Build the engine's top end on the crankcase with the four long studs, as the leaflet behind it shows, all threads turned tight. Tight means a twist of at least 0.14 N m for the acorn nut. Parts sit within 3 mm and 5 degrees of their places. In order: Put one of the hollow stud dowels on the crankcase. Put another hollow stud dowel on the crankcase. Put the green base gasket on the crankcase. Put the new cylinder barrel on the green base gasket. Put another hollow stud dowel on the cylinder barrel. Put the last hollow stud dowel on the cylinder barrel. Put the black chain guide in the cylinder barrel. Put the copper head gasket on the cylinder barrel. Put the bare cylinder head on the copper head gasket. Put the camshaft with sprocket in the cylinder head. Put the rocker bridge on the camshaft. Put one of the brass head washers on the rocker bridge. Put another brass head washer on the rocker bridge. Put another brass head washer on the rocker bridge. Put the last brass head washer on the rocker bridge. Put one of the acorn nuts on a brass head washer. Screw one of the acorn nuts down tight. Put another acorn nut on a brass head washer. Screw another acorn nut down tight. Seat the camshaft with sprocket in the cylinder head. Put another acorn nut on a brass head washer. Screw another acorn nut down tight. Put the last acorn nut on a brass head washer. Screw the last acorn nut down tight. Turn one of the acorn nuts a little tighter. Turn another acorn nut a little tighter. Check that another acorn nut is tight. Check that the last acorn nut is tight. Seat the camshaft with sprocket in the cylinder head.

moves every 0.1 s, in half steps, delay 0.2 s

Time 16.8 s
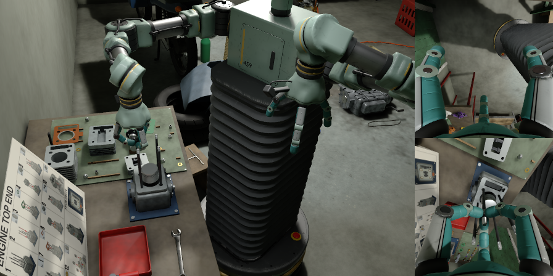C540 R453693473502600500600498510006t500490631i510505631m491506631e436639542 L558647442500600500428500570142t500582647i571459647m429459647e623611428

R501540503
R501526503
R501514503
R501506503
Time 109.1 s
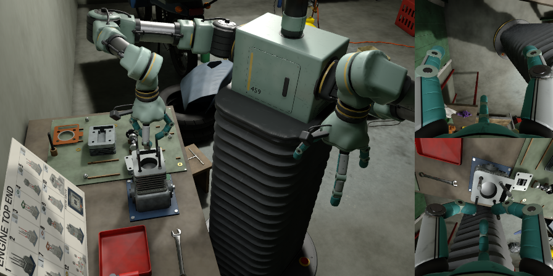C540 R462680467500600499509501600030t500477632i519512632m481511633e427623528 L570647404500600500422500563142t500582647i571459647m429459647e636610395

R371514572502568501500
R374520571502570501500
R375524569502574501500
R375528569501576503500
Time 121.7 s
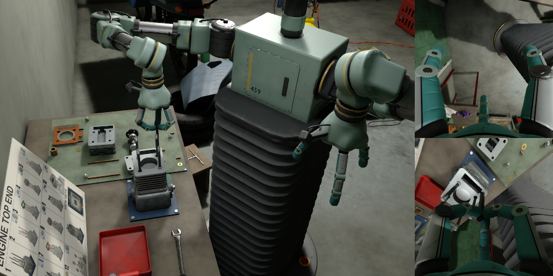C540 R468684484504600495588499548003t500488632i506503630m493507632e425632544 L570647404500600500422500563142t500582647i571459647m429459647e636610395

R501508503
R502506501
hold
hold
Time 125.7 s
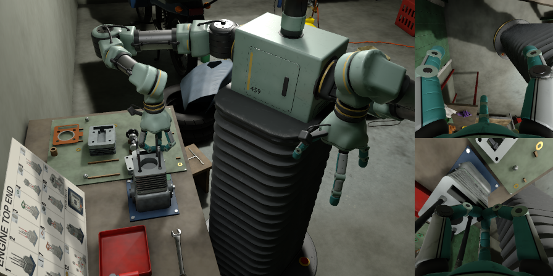C540 R467705484504600495586499551002t500489632i505503630m494507632e425644545 L570646404500600500422500563142t500582647i571459647m429459647e636610395

R502460501503500502500t500498500i502501500m498501500
R502426501505500503500t500496500i503502500m497502500
R496400502507500504500t500495500i504503500m496502500
R473396514506502506500t500489500i512507501m489505500
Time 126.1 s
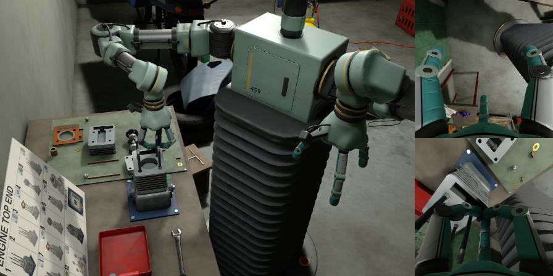C540 R467701484503600496586499551005t500487632i506503630m492508632e425643544 L570647404500600500422500563142t500582647i571459647m429459647e636610395

R445414530505502503500t500486500i516510502m485506500
R408454548503506502500i514508502m487505500
R384492561502508501500m491503500
R371520567500512500500i504503501
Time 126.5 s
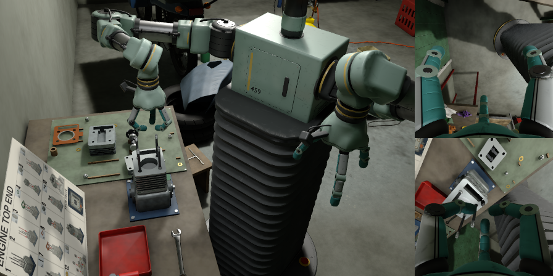C540 R461684487500600499587500550031t500475633i518511631m481513632e425632546 L570647403500600500422500563142t500582647i571459647m429459647e636610395

R368530568500514500500
R369534566500514500500m499500500
R370536565501516503500i501500500
R372540566501516503500
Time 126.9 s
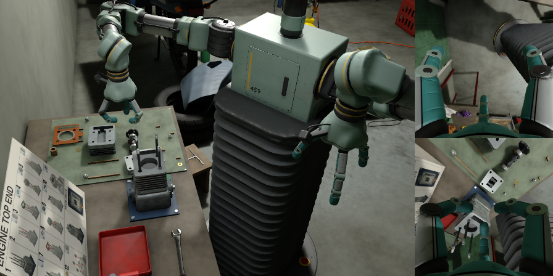C540 R438687499501600500590499543042t500471632i524514632m475515632e428633566 L570646404500600500422500563142t500582647i571459647m429459647e636610395

R373544564501516503500
R373548564501516503500
R374550562499516502500
R377554562499518502500
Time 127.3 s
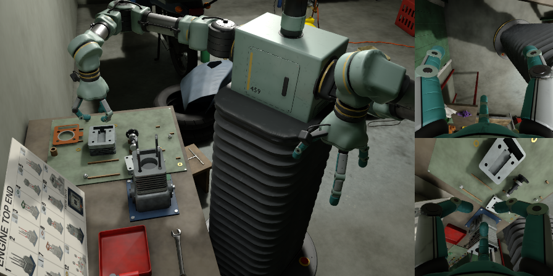C540 R414695510501600500594499534042t500471632i525514632m475515632e431637578 L570646404500600500422500563142t500582647i571459647m429459647e636610395

R380558561499516502500e494510487
R383566558501516503500e487512471
R387572556501514503500
R396582550501514503500
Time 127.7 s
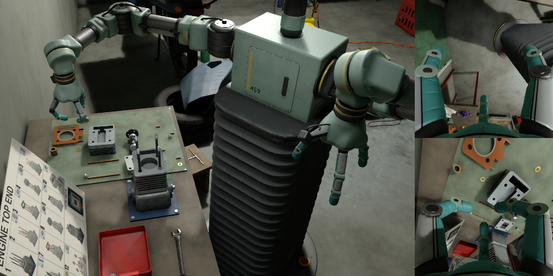C540 R391706522501600500597499524042t500471632i525514632m475515632e432639579 L570646404500600500422500563142t500582647i571459647m429459647e636610395

R409588543499512502500
R432588532499508502500
R455580520501506503500
R480560507
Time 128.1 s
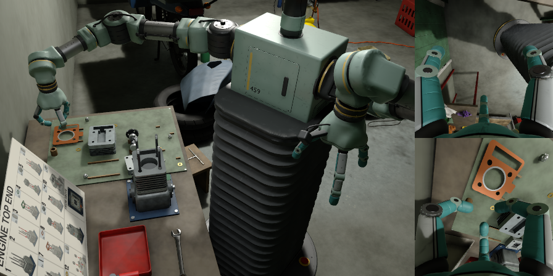C540 R372721531501600500599499516042t500471632i525514632m475515632e429644571 L570646404500600500422500563142t500582647i571459647m429459647e636610395

R495540501
R501520498499500502500
R503508499
hold
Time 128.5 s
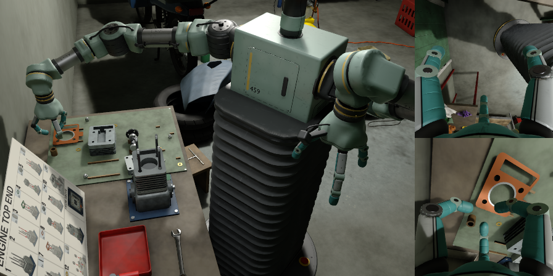C540 R367732533501600500599499514042t500471632i525514632m475515632e427650563 L569646404500600500422500563142t500582647i571459647m429459647e636610395

hold
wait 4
R505494499
hold
hold
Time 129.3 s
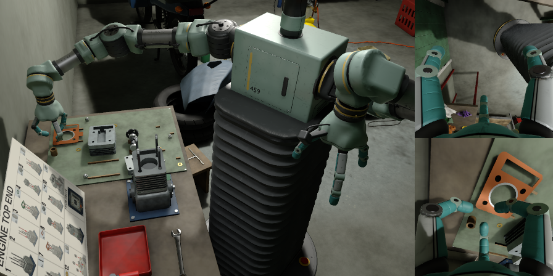C540 R367733533500600500599500514042t500471632i525514632m475515632e428651562 L570646404500600500422500563142t500582647i571459647m429459647e636610395

hold
R503506499
R503518499
R503532499
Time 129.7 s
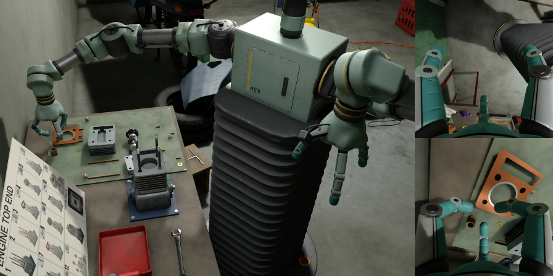C540 R368733533500600500599500514042t500471632i525514632m475515632e428651563 L570646404500600500422500563142t500582647i571459647m429459647e636610395

R503536499
R503532499502500501500
R503522499
hold
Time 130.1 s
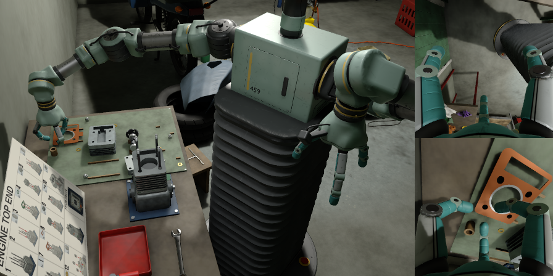C540 R367739532500600500599500514042t500471632i525514632m475515632e428654560 L570646404500600500422500563142t500582647i571459647m429459647e636610395

hold
hold
Rt500505500i497498500m503498500
Rt500506500i496498500m504497500
Ri496498500
